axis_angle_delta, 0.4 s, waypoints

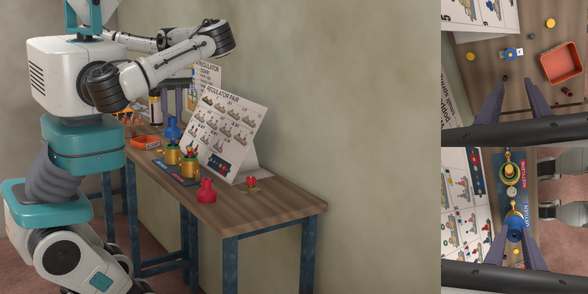R 348 60 154, 0 0 -100, -97 26 0, 28. L 459 303 79, 0 1 -100, -100 2 0, 43. Base. Camera -354 -1477 629, 47 82 -32, 87 -50 0

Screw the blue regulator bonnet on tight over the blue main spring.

right position: 0.0 0.0 -3.3; rotation: -0.12 -0.04 0.99 0.7; gripper: 1.8
left position: -0.1 0.0 0.0
base: 0.0 0.0 0.0
